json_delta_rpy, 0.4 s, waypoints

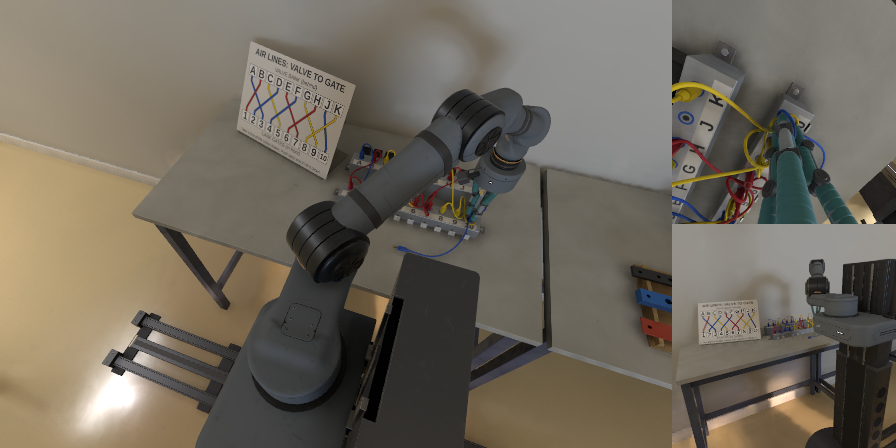R -223 -546 67, 0 0 -100, -95 31 0, 12. Base. Camera -36 102 797, 19 -54 -82, -95 -32 0

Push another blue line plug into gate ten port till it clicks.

{"arm": {"position": {"x": 0.2, "y": 0.4, "z": -16.2}, "rotation": {"roll": 0.1, "pitch": 0.0, "yaw": 0.0}, "grip": 0.00}, "base": {"forward": 0.1, "left": 0.0, "turn_left": 0.0}}
